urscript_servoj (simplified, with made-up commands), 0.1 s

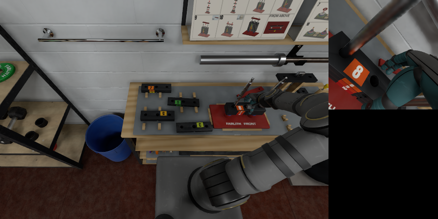R joints 73 40 35 106 -3 11 -45, 451 -287 138, -4 -8 -100, 100 -7 -4, 68, tips 13 -1 104, 18 80 106, 3 80 105. Torso joints 589. Base. Head 0 57. Camera 11 157 787, 54 0 -84, 0 -100 0
servoj([1.2705, 0.7008, 0.6147, 1.8430, -0.0510, 0.1938, -0.7857])
rq_move(39)
set_thumb([0.013, -0.001, 0.104])
set_index([0.018, 0.080, 0.106])
set_middle([0.003, 0.080, 0.105])
set_torso([0.589])
set_base([0.000, 0.000, 0.0000])
set_head([0.0010, 0.9983])

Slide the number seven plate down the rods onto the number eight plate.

servoj([1.4433, 0.6293, 0.7252, 1.9571, -0.0359, 0.2034, -0.8477])
set_thumb([0.013, -0.002, 0.104])
set_middle([0.003, 0.079, 0.105])
